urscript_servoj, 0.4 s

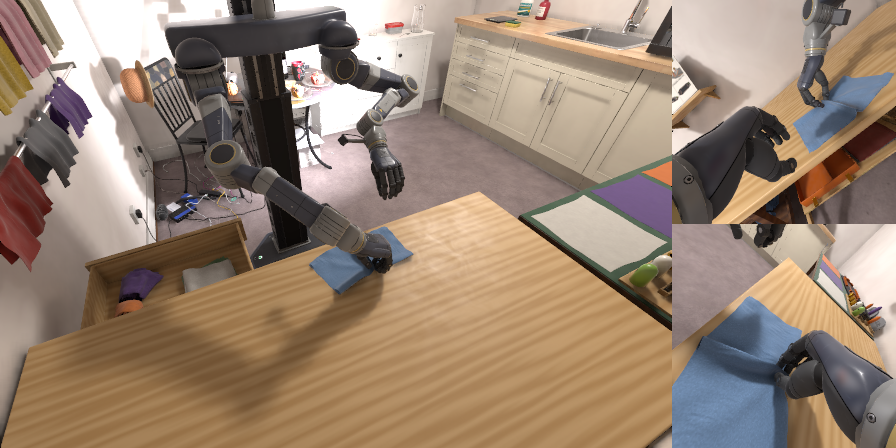R joints -1 72 -78 26 111 -64 -76, 608 48 795, 0 4 -100, 1 100 4, 3, tips 16 39 123, 21 57 125, 4 58 125, -13 56 122, -27 58 109. L joints 87 62 -122 129 -6 -47 66, 436 185 872, 42 -8 -91, -89 16 -42, 30, tips 14 -24 125, 21 -69 125, 4 -70 126, -13 -70 122, -28 -71 109. Torso joints 529. Base. Camera 1077 -262 1449, -68 30 -67, 43 90 -3
servoj([-0.0173, 1.2525, -1.3696, 0.4495, 1.9315, -1.1143, -1.3254]) # right
rq_move(246) # right
set_thumb([0.016, 0.039, 0.123]) # right
set_index([0.021, 0.057, 0.125]) # right
set_middle([0.004, 0.058, 0.125]) # right
set_ring([-0.013, 0.056, 0.122]) # right
set_little([-0.027, 0.058, 0.109]) # right
servoj([1.5168, 1.0788, -2.1324, 2.2597, -0.0997, -0.8123, 1.1548]) # left
rq_move(176) # left
set_thumb([0.014, -0.024, 0.125]) # left
set_index([0.021, -0.069, 0.125]) # left
set_middle([0.004, -0.070, 0.126]) # left
set_ring([-0.013, -0.070, 0.122]) # left
set_little([-0.028, -0.071, 0.109]) # left
set_torso([0.529])
set_base([0.000, 0.000, 0.0000])

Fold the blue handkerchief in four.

servoj([0.0026, 1.2568, -1.3720, 0.4897, 1.9210, -1.1269, -1.3111]) # right
rq_move(193) # right
set_thumb([0.015, 0.028, 0.124]) # right
set_index([0.021, 0.066, 0.126]) # right
set_middle([0.004, 0.064, 0.125]) # right
set_ring([-0.013, 0.066, 0.122]) # right
set_little([-0.027, 0.068, 0.109]) # right
servoj([1.5179, 1.0787, -2.1334, 2.2607, -0.1009, -0.8125, 1.1549]) # left
set_thumb([0.015, -0.024, 0.125]) # left
set_little([-0.028, -0.072, 0.109]) # left
set_base([0.000, 0.000, -0.0002])
